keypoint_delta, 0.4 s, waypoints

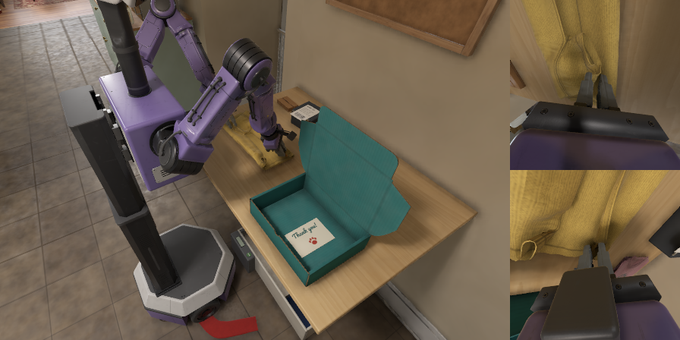R 104 763 869, 38 90 23, 25 -34 91, 14. L -104 758 1048, 31 93 19, -90 35 -25, 14. Base. Camera 795, 0 71 71, 100 0 0

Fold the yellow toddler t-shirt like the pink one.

R500473492458514463472517492 L495474501449509472480515482 B500500500
